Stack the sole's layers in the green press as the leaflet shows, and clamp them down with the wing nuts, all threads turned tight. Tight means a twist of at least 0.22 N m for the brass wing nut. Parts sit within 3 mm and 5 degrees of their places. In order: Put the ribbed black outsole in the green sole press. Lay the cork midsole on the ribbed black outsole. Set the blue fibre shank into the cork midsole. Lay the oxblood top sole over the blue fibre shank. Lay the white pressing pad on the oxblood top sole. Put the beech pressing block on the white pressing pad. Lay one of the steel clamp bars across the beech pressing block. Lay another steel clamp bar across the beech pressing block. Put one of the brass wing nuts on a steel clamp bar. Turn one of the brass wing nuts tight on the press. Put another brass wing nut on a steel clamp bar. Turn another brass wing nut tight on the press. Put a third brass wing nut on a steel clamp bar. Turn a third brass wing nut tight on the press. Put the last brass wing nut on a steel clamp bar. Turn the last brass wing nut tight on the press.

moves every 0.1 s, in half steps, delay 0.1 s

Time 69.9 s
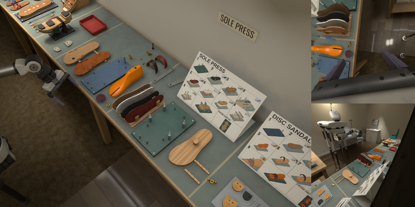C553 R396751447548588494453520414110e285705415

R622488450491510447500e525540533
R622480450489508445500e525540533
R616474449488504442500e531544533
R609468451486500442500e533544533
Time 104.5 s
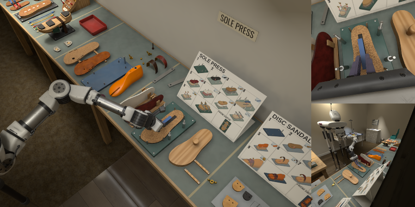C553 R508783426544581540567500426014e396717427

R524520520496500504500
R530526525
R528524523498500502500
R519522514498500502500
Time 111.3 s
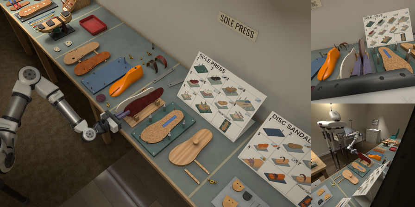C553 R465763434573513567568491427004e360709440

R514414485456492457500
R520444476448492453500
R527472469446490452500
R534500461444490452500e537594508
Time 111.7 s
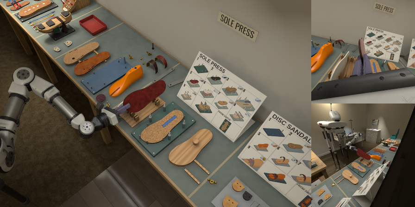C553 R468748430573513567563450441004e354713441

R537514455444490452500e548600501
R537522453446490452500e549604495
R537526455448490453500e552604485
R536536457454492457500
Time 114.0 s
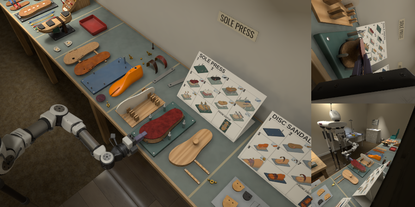C553 R488782410573512567509401508004e376768429

R508522505504500496500
R506520505504500496500
R502516502505500494500
R500514500502500496510
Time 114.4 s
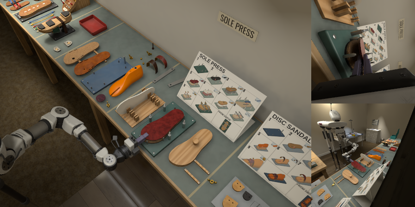C553 R489787411573508568506400505004e376771428

R500510498502500498509
hold
hold
hold
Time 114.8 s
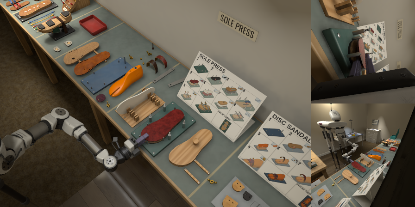C553 R489789411573506568504400504013e376772427

hold
R494498497
R489498491
R481500484e496498504
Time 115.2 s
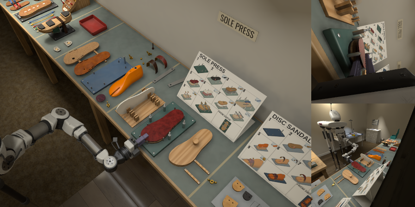C553 R489788411573506568504400504013e376772427

R476500478
R472500475
R469498473
R462492478506500505500
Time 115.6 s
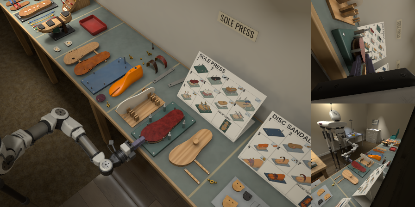C553 R484789406573506568504400504013e375772427

R455484485513502513504
R451466507526504525500
R451452529537504536506e473418548
R451442547546506545500e467392553
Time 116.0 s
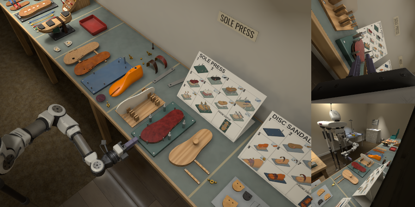C553 R475784405574506567516402492019e372769431

R448442557551506549500e457378550
R445452563553506550500e447372543
R443462567551506549500
R441478570551506549500
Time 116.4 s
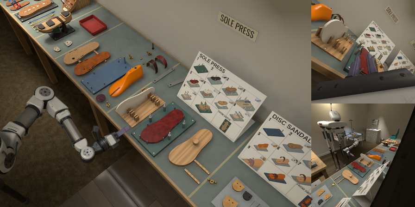C553 R464773416575508566546422458019e363745440

R439492572551506549503
R441510572553506550500
R443524569551506549500e467402493
R448534561546506545500e477434490
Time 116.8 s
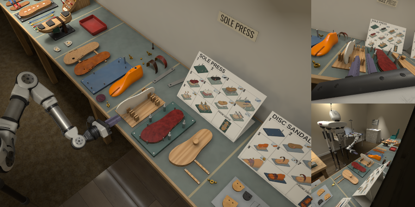C553 R452773430574510566564462434019e351722443

R457536550540504540503e470474497
R470532535529502529500e470504503
R482522522518502518500e478512502
R493512509e490510501
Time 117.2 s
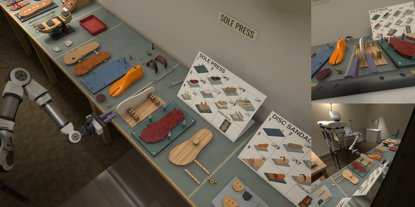C553 R444779439573512567568496426022e345714442

R498504504502500502500e498504500
Re500502500
hold
hold
R509500507
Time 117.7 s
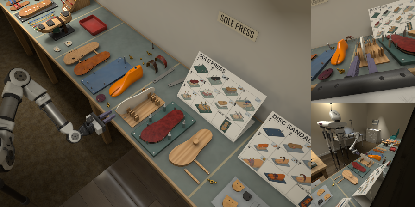C553 R443780440573512567567499426022e344715442

R521502516
R533504527
R541506532
R537506530
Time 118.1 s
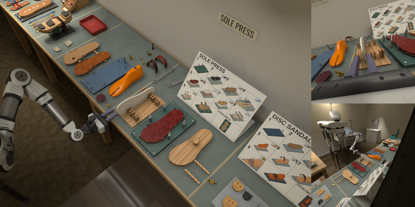C553 R447781443573512567567499426022e345716442

R528504523
R513502511
hold
R500500500
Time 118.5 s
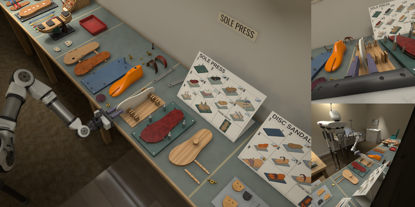C553 R453781448573512567567499426022e348717442

R500500500500500502477
hold
hold
hold
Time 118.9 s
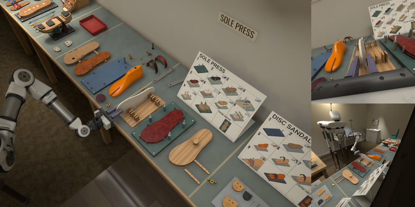C553 R453781448573513567567499426022e348716442

hold
hold
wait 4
R500486500
R500468500
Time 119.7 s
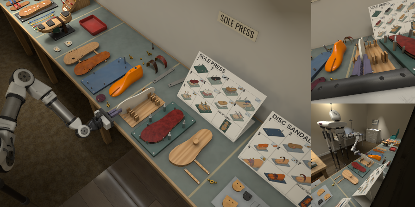C553 R453781448573513567567499426004e348716442

R500442500500500498500e472478495
R500422500498500496500e458476494
R500408500491498487500e457466492
R502402496482498480500e461460488
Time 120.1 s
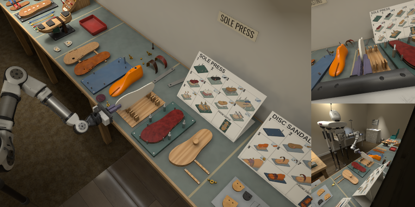C553 R453769448573513567568497426004e343711441

R507404493471494471500
R513410487462492462500
R523434474454492457500
R534460461450492455500
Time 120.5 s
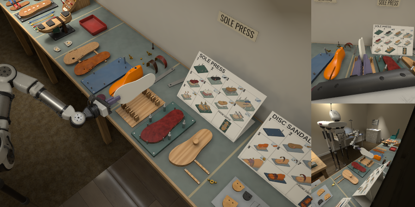C553 R454751446573513567567467434004e336706440

R545488448448492453500e546584519
R552508439448490453500
R557518433448490455500
R557522431448492457500
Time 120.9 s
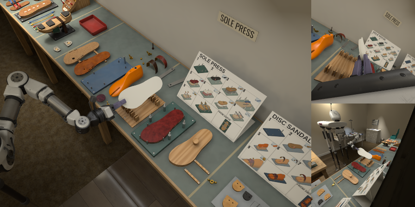C553 R464749436573514567553427458004e343721443

R555526435452492459500
R550532439458492462500e576594481
R548544444465494466500
R543554448471496473500
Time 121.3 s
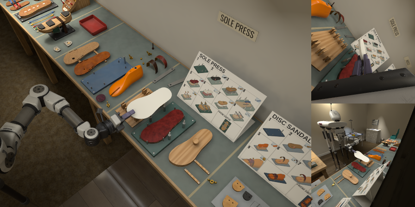C553 R475755423573515567531406488004e360743441

R541564454478496480500
R536568457481498484500
R534568461485498486500e537554470
R529560467487498487500e533544471
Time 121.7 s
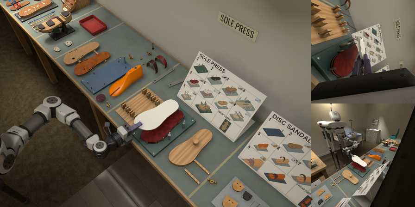C553 R483768414573516566517402504004e371758435

R520542476491498491500
R512528485494500495500
R505510494498500498500
hold
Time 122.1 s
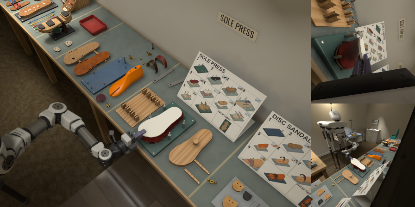C553 R487776410573516566512401510004e376765431

hold
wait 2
R502508500500500496500
R504518500503500494500
R506530501505500494500
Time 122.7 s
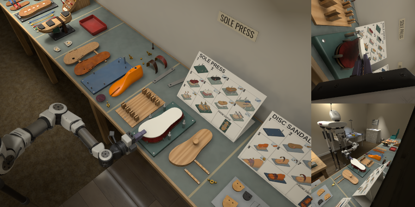C553 R487777409573515566510401510004e376766430

R508534503507500493500
R508534505
R507528507505500494500
R508520505
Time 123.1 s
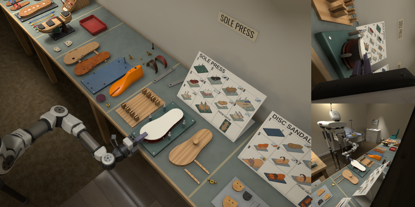C553 R488784410574510567507400507004e376770429

R506518505502500496500
R504514502502500496500
R502512502502502496510
R500506500502502498509
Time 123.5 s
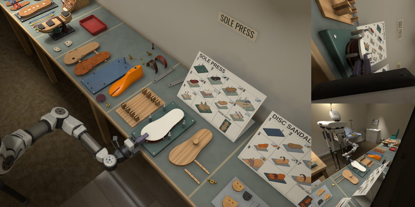C553 R489787411574506567504400505004e376771428

hold
hold
hold
hold
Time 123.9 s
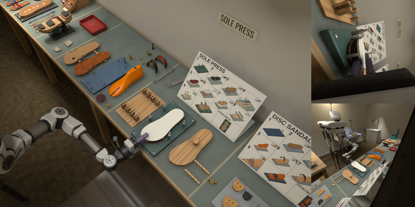C553 R489787411574505567504400504013e375772428

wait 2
R494502495
R489502489
R480502482e498500500
R472502475
R467500471
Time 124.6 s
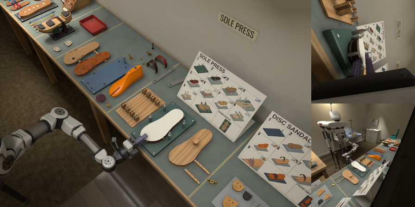C553 R488787409574505567503400504013e375772428

R465500466500500504510
R472492455506506517500
R483480448517512532527
R502466440531522553500e542428518
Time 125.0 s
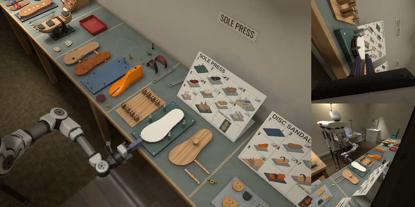C553 R481787402575508566508400503013e374772428

R517458433539530572524e565396517
R529452429544536583500
R532454425546538587500
R532458425547538589500
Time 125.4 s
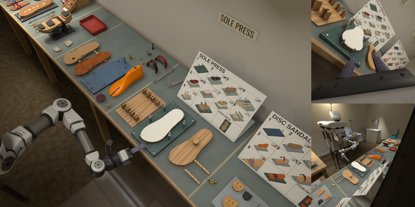C553 R484779389579528555548416474050e385754431

R529460427547536589500
R527464430544534583500
R522468438537532574503
R515476455527524555500
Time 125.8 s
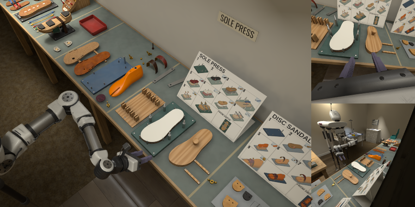C553 R490771375566556550573469439050e404732422

R509484473517514536500
R503494488508506517500
hold
hold
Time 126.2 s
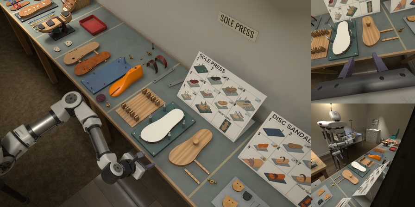C553 R492767368554567551569499428053e412723414

R500502500500500500500
R500502500
hold
hold
hold
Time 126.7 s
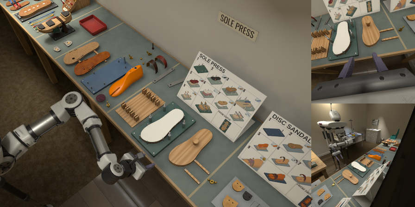C553 R492767368554567551569500428053e412723414

hold
B504502500
B512507500
B521512499
B530518499
